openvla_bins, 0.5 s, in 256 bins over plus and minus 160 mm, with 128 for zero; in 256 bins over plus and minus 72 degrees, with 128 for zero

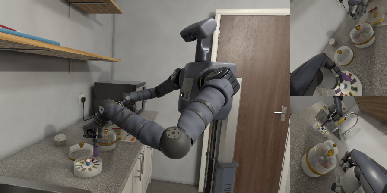R -238 181 1183, -37 93 -2, -41 -18 -89, 16, tips 17 26 106, 17 69 108, 6 44 74, -10 40 66, -21 39 60. L -228 215 863, -10 98 19, 70 20 -69, 0, tips 15 -39 124, 16 -54 126, 6 -45 66, -10 -42 58, -22 -41 53. Base. Camera 463, 5 -99 -13

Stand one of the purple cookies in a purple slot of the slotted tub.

106 147 172 149 81 155 42 128 128 128 128 128 128 128 128 128 128 128 128 128 128 128 128 128 128 128 128 128 1 128 128 128 128 128 128 128 128 128 128 128 128 128 128 128 128 128 128
